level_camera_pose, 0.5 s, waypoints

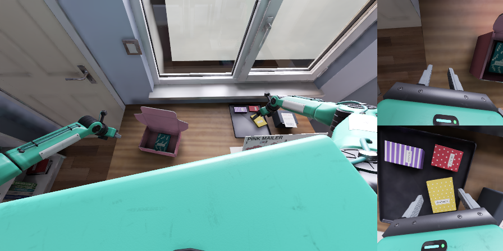R 519 809 541, -6 99 15, 93 0 37, 91. L -449 741 352, 5 98 20, 98 0 -22, 40. Base. Head -12 60. Camera 864, 0 87 50, 100 0 0
R630702385494599515593500537091 L388685338505598520598500478040 B500500500 E500500

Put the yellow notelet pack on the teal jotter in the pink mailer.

R630710386495599515593499537066
